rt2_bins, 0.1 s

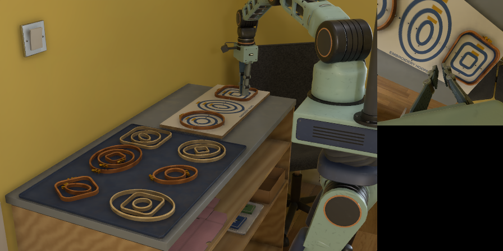R 469 -513 67, 0 -1 -100, 72 -69 0, 14. Base. Camera -181 1298 693, 41 -83 -38, -90 -44 0

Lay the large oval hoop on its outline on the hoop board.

0 132 145 132 129 128 141 229 128 128 128
